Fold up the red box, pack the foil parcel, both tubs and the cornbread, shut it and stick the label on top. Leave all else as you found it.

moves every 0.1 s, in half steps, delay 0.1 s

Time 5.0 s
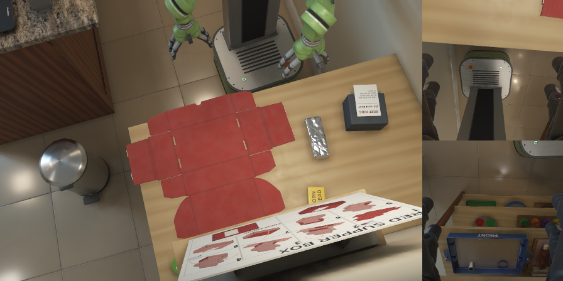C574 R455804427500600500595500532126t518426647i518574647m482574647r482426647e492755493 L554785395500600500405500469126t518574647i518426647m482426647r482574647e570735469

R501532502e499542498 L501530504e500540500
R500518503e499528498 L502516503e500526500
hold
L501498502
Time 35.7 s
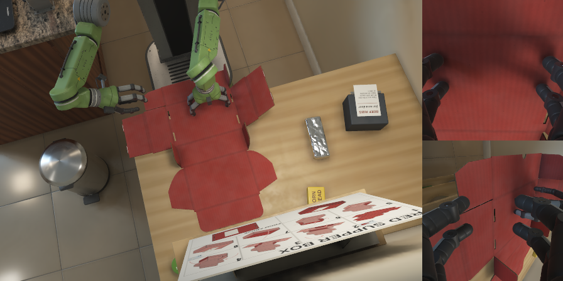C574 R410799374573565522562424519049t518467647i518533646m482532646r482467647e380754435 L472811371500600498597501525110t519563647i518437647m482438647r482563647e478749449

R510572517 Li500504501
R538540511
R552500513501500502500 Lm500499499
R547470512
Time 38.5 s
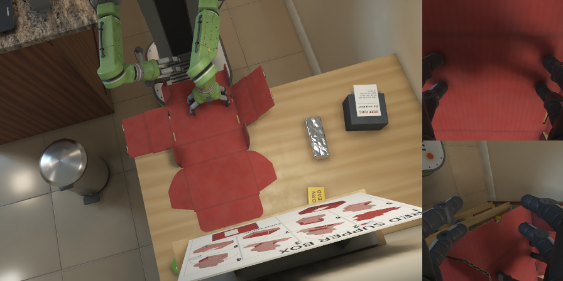C574 R438803403563567539572431504063t518460646i518539646m482540646r482459646e388757453 L472811371500600498597500525111t518563647i518437647m482437646r482563647e478748449

R501520452492502499500 Li500507502
R507488450490504500500
R507474462492504499500
R506460475492502499500
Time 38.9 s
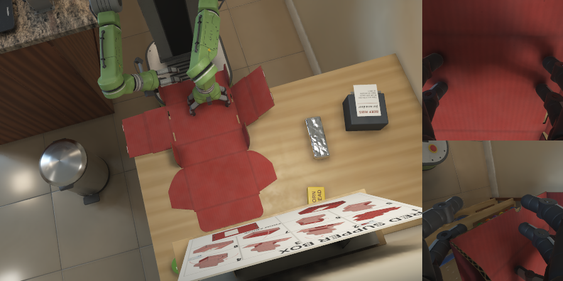C574 R437810396563568537572431505063t518460646i518539646m482540646r482460646e388759448 L472811371500600498597500525111t518563647i518437647m482437646r482563647e478749449

R505450484492502499500e500492503
R507446482492502499500e500492503 Lr500494502
R509446476490502500500r500505500
R510452467489504498500r500507500
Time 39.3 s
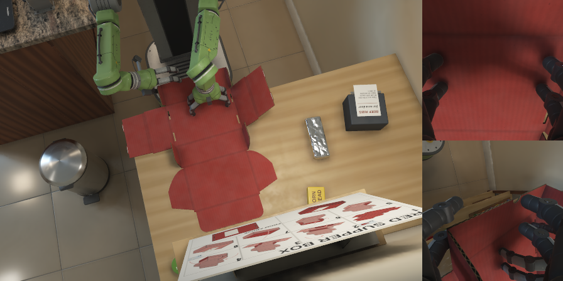C574 R438801392565569532571430507063t518460646i518539646m482540646r482455646e388757448 L472811371500600498597500525111t518563647i518437647m482437646r482563647e478749449

R513458460485504496500r500508500
R514470452485504496500r500509500
R514476452486504498500r500510500 Lt500497500
R508458474497500502500r500510500
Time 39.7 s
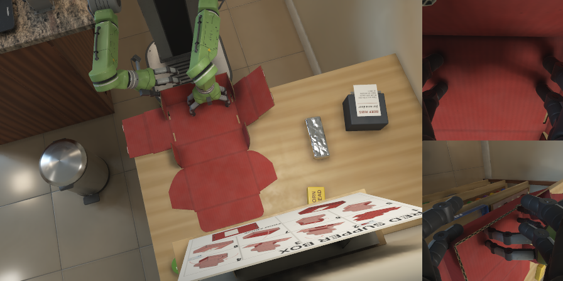C574 R440793384567570524570429511063t518460646i518539646m482540646r482456646e389756445 L472811371500600498597500526111t518563647i518437647m482437646r482563647e478749449

R501430502508496504500r500509500
R496430495508494511500r500507500
R493452468503494518500
R492480426492496526500r500497500 Lt500499501
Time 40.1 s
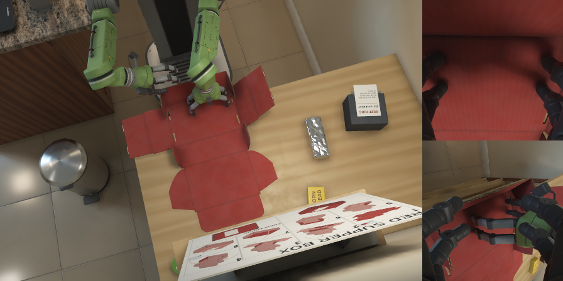C574 R440781381565572525572431511063t518460646i518539646m482540646r482465647e390749440 L472811371500600498597500526109t518562646i518437647m482437646r482563647e478749449

R492502393483498530500r500495500
R495512376476498535500r500494500
R497516372474498539500 Lt500500501r500494501
R505520374475498544500r500498500
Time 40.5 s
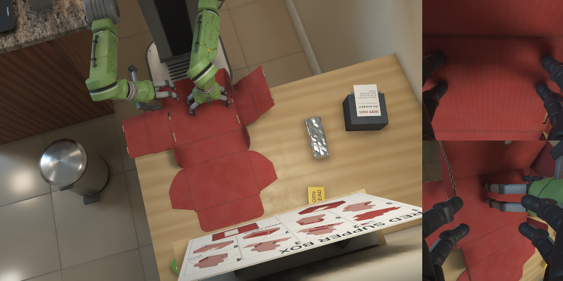C574 R438780362548585519584448519063t518460646i518539646m482540646r482462647e394743423 L472811371500600498597500526109t518562647i518437647m482437646r482563647e478748449

R516522378478500547500 Lt499500500
R526524391482500549500 Lt500500499i500506501
R531524404483500548500
R528522421486500541500e565426444 L503532510503500500500
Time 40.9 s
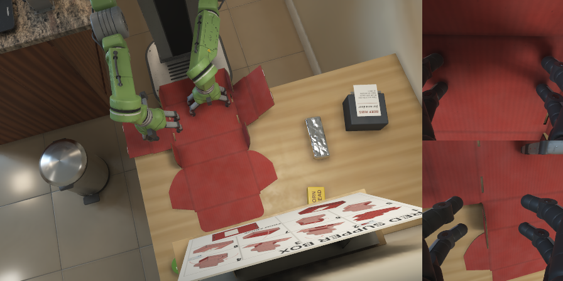C574 R440784337519598507595480525063t518460646i518539646m482540646r482460647e405735404 L472811371500600499597500526109t518562647i518437647m482437646r482563646e478748449

R517512452489500526500e538444471 Lt500501500
R504506482493500510500 Lt500501501m500501501
R499506498 Li500507503
hold
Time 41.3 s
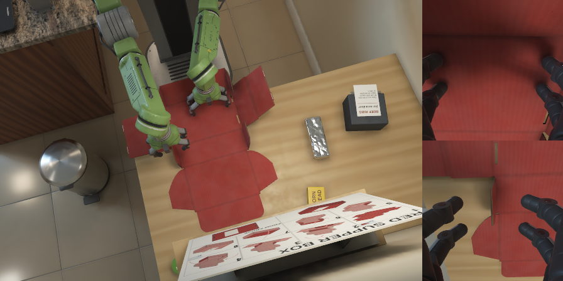C574 R443786326500600501597500526063t518460646i518539646m482540646r482460647e414723396 L472811371500600499597500526110t518562646i518437646m482436646r482563646e478748449

Lr500493502
Lt500501500
R502502499 Lm500501500
R502504499 Lt500502500
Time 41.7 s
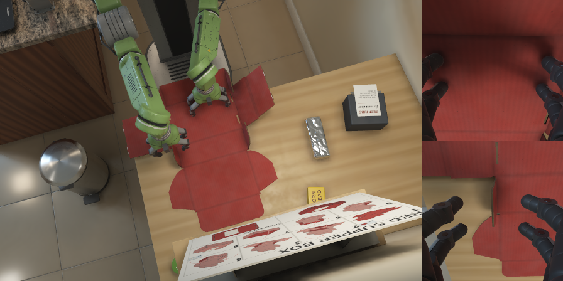C574 R443787326500600500597500526063t518460646i518539646m482540646r482460647e414724397 L472811371500600499597500526109t518562647i518437647m482437647r482563646e478748448

hold
hold
R500504500
R502522499
R503542498
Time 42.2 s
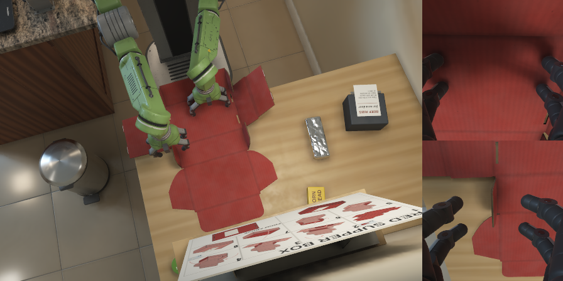C574 R443787326500600500597500526063t518460646i518539646m482540646r482460647e414725397 L472811371500600499597500526109t518562647i518437647m482437647r482563646e478748448

R505554496 Lt500503500
R503552498500498500500
R503532498
hold
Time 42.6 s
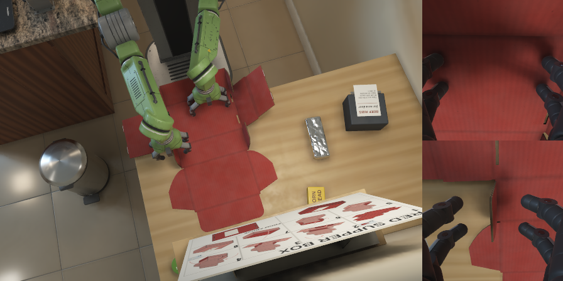C574 R443797325500600500596500526063t518460646i518539646m482540646r482460647e415726396 L472811371500600499597500526109t518562647i518437647m482437647r482563647e478748448

Li500506501
Lt500503499i500505501r500492502
hold
hold
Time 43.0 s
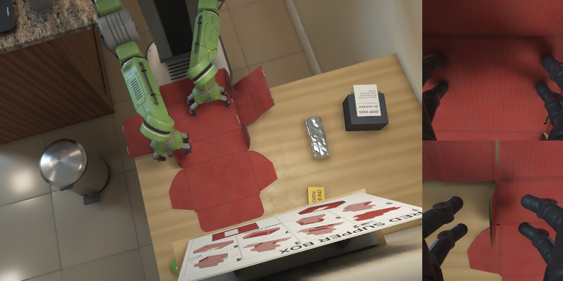C574 R443798325500600500596500527063t518460646i518539646m482540646r482460647e415726396 L472811371500600499597500526110t518563647i518437646m482437647r482564647e478748448

hold
Rm500487500r500513500 Lt500499500i500506502
R500502500m500486500r500515500 Lt500498500
Rm500482497r500518497
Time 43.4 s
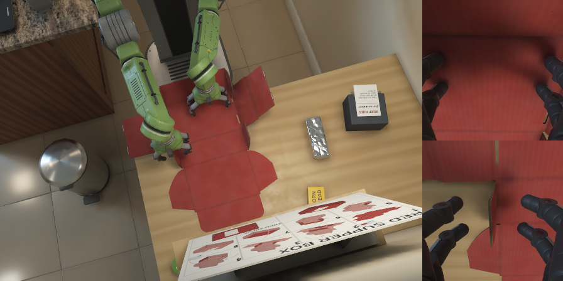C574 R443798325500600500596500527063t518460646i518539646m482535647r482465647e415726396 L472811371500600498597500526112t518565646i518437646m482437646r482563646e478748449

Rm500483496r500518496
Rm500484496r500517495
Rm500486497r500514496 Li500506503
Rm500487497r500513496
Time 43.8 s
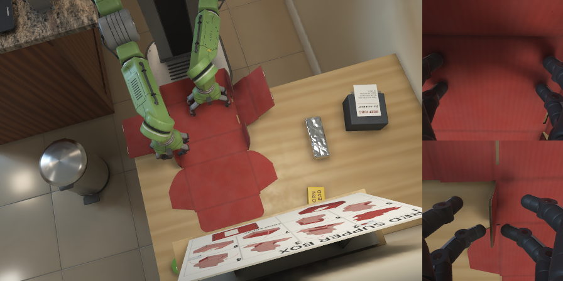C574 R443798325500600500596500527063t518460646i518539646m482515643r482486643e415726396 L472811371500600498597500526111t518563646i518437646m482437646r482563646e478748449

Rm500488497r500512497
Rm500488496r500512497
Rm500487495r500512496 Li500507502
Rr500513495
hold
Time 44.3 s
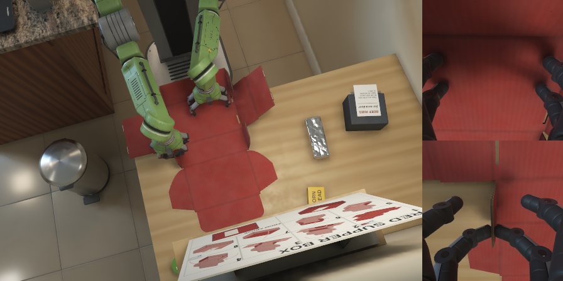C574 R443798325500600500596500527064t518460646i518539646m482507642r482493642e415726396 L472811371500600498597501526111t518563646i518437647m482437647r482563646e478748449

R501502502 Lr500493503
R500496513
R499488526m500487494
R499486536
R497490540 Lr500493502
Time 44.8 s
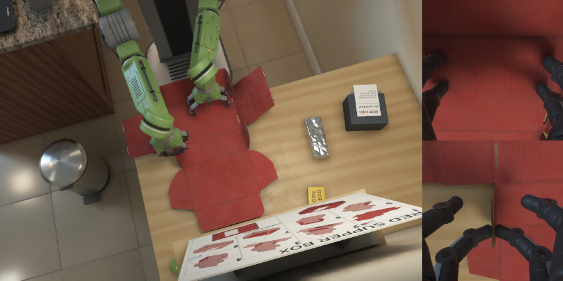C574 R443797328500600500596500527064t518460646i518539646m482508643r482494642e414729399 L472811371500600499597500526110t518563646i518437647m482437647r482563647e478748449

R496494541
R496498541
R493504540
R490508540
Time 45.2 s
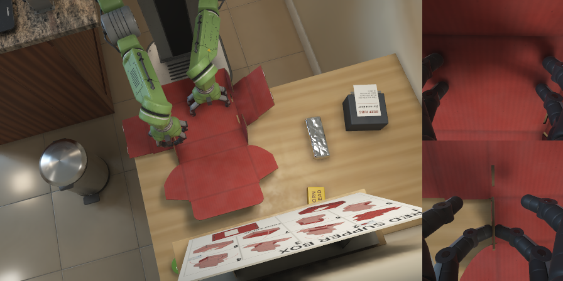C574 R442794335500600499596500527064t518460646i518539646m482508643r482494643e412736406 L472811371500600499597500526110t518563646i518437647m482437647r482563647e478748449

R489512538
R490518537 Li500507501
R492522536 Lr500493501
R494528535
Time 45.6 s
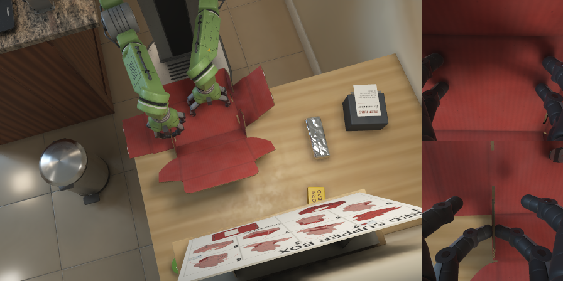C574 R440796343500600499596500527064t518460646i518539646m482508643r482494643e409741413 L472811371500600498597500526110t518563646i518437647m482437647r482563647e478748449

R494532532 Lm500499500
R493534530
R492538526 Lt500500501i500507502r500493502
R494538522
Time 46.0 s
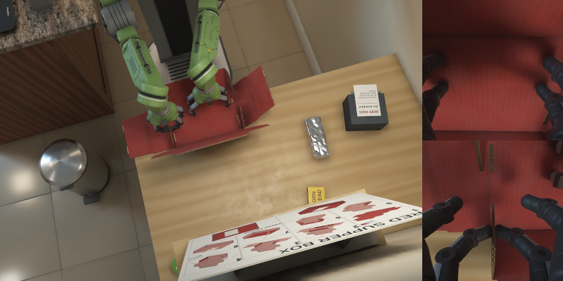C574 R439800350500600499596500527064t518460646i518539646m482507642r482494642e407746419 L472811371500600498597500526110t518563646i518437646m482437647r482563646e478748449

R497528512
hold
L503532510
Li500507503
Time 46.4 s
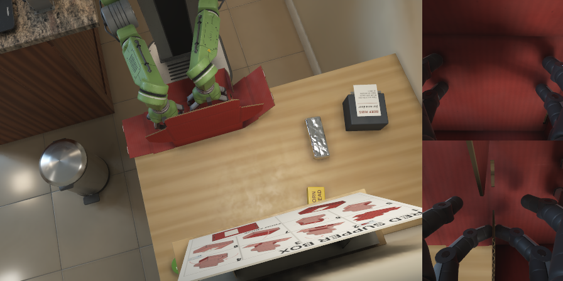C574 R438804353500600499596500527064t518460647i518539646m482507642r482494642e406749422 L472811371500600499597500526110t518563647i518437646m482437647r482563647e478748448

R502506499 L503526510t500503500i500504503m500497500r500496502
L503494510t500510500i500498503m500490500r500503502
L503458510t500514499i500493502m500489500r500508502
L499424506498498501500t500509500i500491501m500493500r500510501
L497410512498496504500t500502500i500493499r500508499
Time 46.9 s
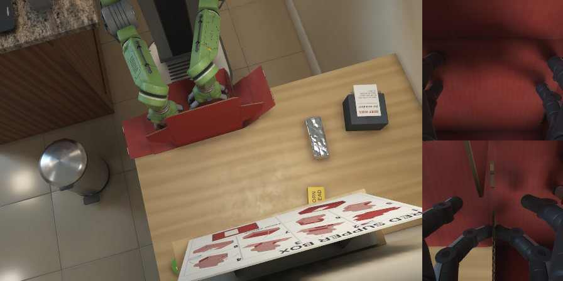C574 R438805352500600500596500527064t518460646i518539646m482507642r482494642e406749423 L473808372500600500597500526122t518572647i518434649m482428647r482566648e478747449

L492426539494488515500i500496498r500504498e509490538
L485444566489476526500
L480462590485468536500
L477470602482466543500
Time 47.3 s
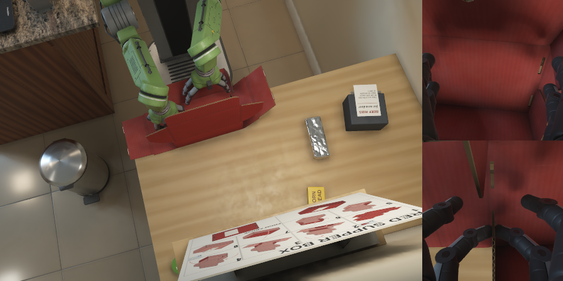C574 R438805352500600500596500527064t518460646i518539646m482507642r482494642e406749423 L470793379491599494593511534126t518574647i518427647m482426646r482573647e480745459

L466486601481466544500
L451502592480468543500
L431530572479472538500
L415556554476476535500
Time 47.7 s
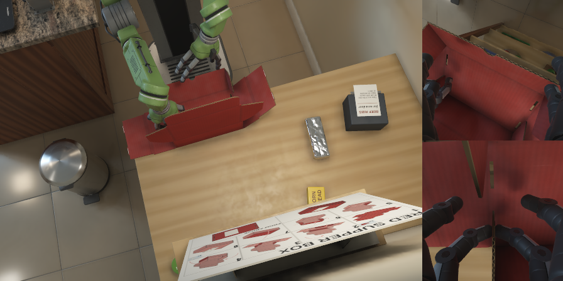C574 R438804353500600500596500527064t518460647i518539646m482507642r482494643e406749423 L463789398466591474575542551126t518574647i518426647m482426646r482574647e481750489

L409572546475480534500
R498504501 L414578542476482531500
L441590532482488523500
L472600516491494512500
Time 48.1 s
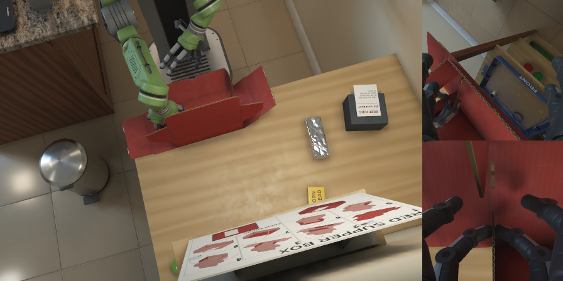C574 R438805353500600500596500527064t518460646i518539646m482507642r482494642e406749422 L444802407453575454555566552126t518574647i518426647m482426646r482574647e484756512

L496578485
L507540460
L513506448
L514488449
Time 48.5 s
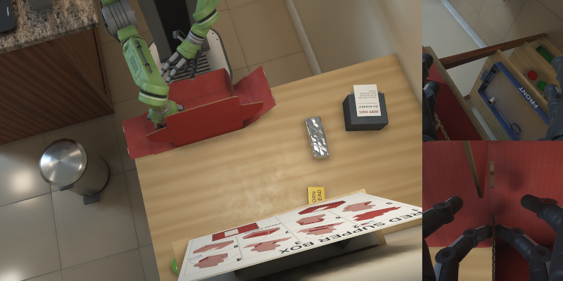C574 R438805353500600500596500527064t518460647i518539646m482507642r482494642e406749422 L442817405450571450550571550126t518574647i518426647m482426647r482574647e484760511

L512476453
Re500498497 L510472457e494516465
L510476457
L512482459m500498499
